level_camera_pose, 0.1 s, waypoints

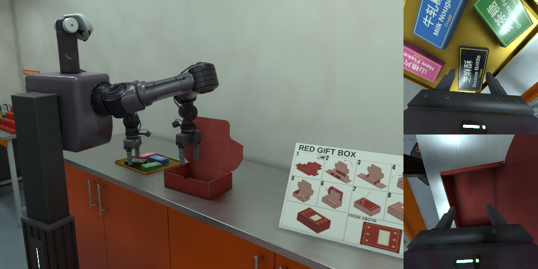R -64 492 1570, 0 100 0, 68 0 74, 74. L -365 592 1897, 0 100 1, -29 1 -96, 73. Base. Camera 620, -1 24 97, 100 2 0
R484623643500600500568500574074 L409648724500600501471501404073 B500500500

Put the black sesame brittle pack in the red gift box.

L409648724500600501471501404057
